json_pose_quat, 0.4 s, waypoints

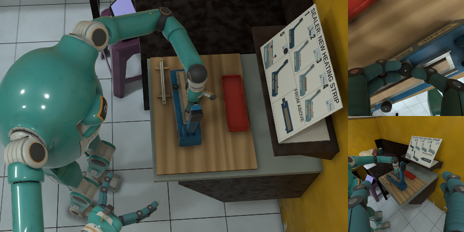R 412 -277 548, 24 93 -30, 97 -26 -4, 126, tips 0 -75 146, 12 74 147, -12 74 147. L 431 279 95, 0 0 -100, -13 -99 0, 16, tips 0 17 129, 12 -16 131, -12 -16 131. Base. Camera 634 -633 1816, -14 43 -89, 94 34 2
{"right": {"position": [0.412, -0.277, 0.548], "rotation": [0.372, -0.645, -0.481, -0.462], "gripper": 0.126, "thumb": [0.000, -0.075, 0.146], "index": [0.012, 0.074, 0.147], "middle": [-0.012, 0.074, 0.147]}, "left": {"position": [0.431, 0.279, 0.095], "rotation": [0.001, 0.998, -0.065, 0.000], "gripper": 0.016, "thumb": [0.000, 0.017, 0.129], "index": [0.012, -0.016, 0.131], "middle": [-0.012, -0.016, 0.131]}, "base": [0.000, 0.000, 0.000]}

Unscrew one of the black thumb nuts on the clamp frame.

{"right": {"position": [0.412, -0.277, 0.547]}, "left": {"position": [0.433, 0.279, 0.095], "rotation": [0.002, 0.930, 0.368, -0.001], "gripper": 0.002, "thumb": [0.000, 0.009, 0.125], "index": [0.012, -0.007, 0.126], "middle": [-0.012, -0.007, 0.126]}}
